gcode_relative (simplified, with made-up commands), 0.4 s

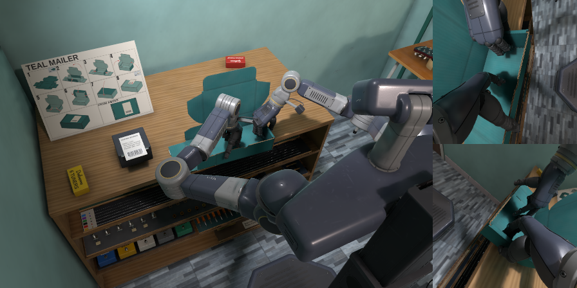R 513 -28 861, 2 -12 -99, -4 99 -13, 7, tips 16 34 123, 23 57 124, 6 56 124, -10 43 54, -22 42 51. L 486 131 869, -26 28 -92, -64 67 38, 96, tips 15 12 123, 23 -104 125, 6 -105 125, -10 -40 66, -22 -39 60. Base. Camera -250 533 1839, 60 -28 -75, -41 -91 1

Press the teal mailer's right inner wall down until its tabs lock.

T1 G91 G1 X0.1 Y0.2 Z-1.1 A0.0 B0.0 C0.0 S6.3
T1 M100 (thumb) 0.0 -4.7 1.4
T1 M100 (index) -0.1 2.8 0.3
T1 M100 (ring) 0.1 -1.2 1.0
T1 M100 (little) 0.4 -0.9 1.6
T2 G91 G1 X0.0 Y0.3 Z0.0
T2 M100 (middle) 0.0 -2.6 -0.6
